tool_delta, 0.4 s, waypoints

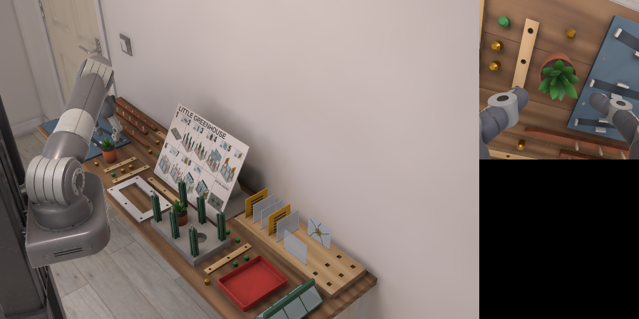R -561 1082 1770, -2 100 2, -81 -2 58, 69, tips 0 -47 176, 30 125 157, 0 45 178, -30 125 156. Camera 2026, -1 57 82, 100 2 0

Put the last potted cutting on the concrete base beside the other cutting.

R507500530501501499501t500500500i500500500m500500500r500500500
